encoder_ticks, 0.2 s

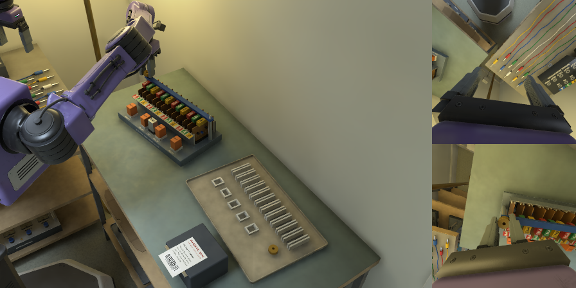R joints 106 11 51 54 -29 -87 -122, 640 -128 133, 0 0 -100, -2 -100 0, 25. L joints 137 53 56 114 85 102 -160, 443 217 266, 0 0 -100, 0 100 0, 94. Torso joints 745. Base. Camera -435 -858 1018, 66 29 -69, 40 -91 0
3258,2172,2626,2661,1719,1059,665,25,3608,2649,2682,3345,3011,3213,225,94,745,0,0,2048

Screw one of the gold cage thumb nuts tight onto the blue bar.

3290,2143,2543,2661,1794,1097,1052,19,3608,2649,2682,3345,3011,3213,224,94,745,0,0,2048
